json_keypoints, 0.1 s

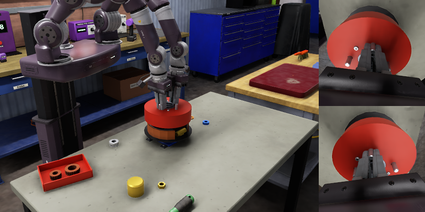R 417 13 168, 3 12 -99, -94 35 1, 11. L 445 88 168, -5 -12 -99, 94 -35 0, 11. Base. Camera 869 -1058 668, -36 84 -40, 92 39 -1
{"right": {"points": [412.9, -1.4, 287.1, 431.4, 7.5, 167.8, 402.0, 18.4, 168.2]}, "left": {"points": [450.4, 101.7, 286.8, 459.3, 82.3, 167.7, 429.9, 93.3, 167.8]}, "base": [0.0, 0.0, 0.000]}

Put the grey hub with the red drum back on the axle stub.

{"right": {"points": [417.5, 2.3, 289.2, 432.0, 15.8, 170.5, 413.2, 22.6, 170.6]}, "left": {"points": [451.4, 98.0, 288.9, 455.4, 77.5, 170.3, 436.6, 84.4, 170.2]}, "base": [0.1, 0.0, 0.000]}
